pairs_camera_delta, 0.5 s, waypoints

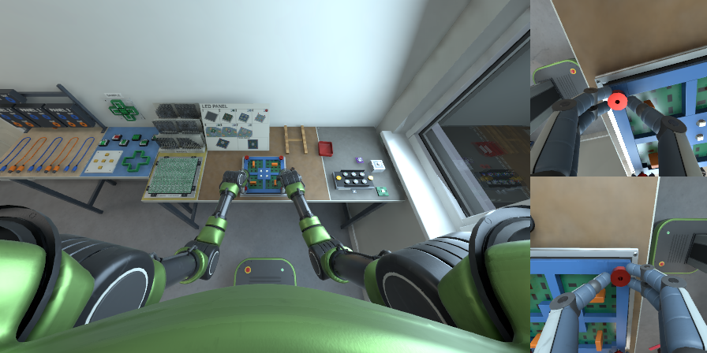R 103 65 1012, -1 50 87, 10 86 -49, 21, tips 0 -19 145, 12 19 147, -12 19 147. L -116 65 1012, 0 50 87, 36 -81 46, 20, tips 0 19 146, 12 -18 147, -12 -18 147. Base. Head 0 60. Camera 1815, 0 -50 -87

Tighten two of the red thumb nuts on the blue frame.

R: position x=+0 y=+2 z=+1 rotation rx=-0.1 ry=+10.4 rz=+18.3 grip=-18 thumb thumb_x=+0 thumb_y=+14 thumb_z=-6 index index_x=+0 index_y=-11 index_z=-4 middle middle_x=+0 middle_y=-13 middle_z=-5 | L: position x=+0 y=+2 z=+2 rotation rx=+0.0 ry=+10.1 rz=+18.6 grip=-18 thumb thumb_x=+0 thumb_y=-16 thumb_z=-7 index index_x=+0 index_y=+12 index_z=-4 middle middle_x=+0 middle_y=+11 middle_z=-5 | base forward=+0 left=+0 turn_left=+0.0 | head pan=-0.1 tilt=+0.0
